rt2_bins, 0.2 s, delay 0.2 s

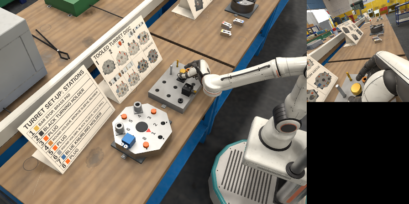R 619 -74 116, 79 -14 -60, -18 -98 0, 30, tips 21 31 177, 21 102 178, 9 61 105, -14 57 94, -30 56 85. Base. Camera 329 1000 1223, 25 -57 -78, -92 -40 -1

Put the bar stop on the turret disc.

0 128 128 128 128 128 128 201 128 130 128 128 127 128 128 128 128 128 128 128 128 128 128 128 128 128
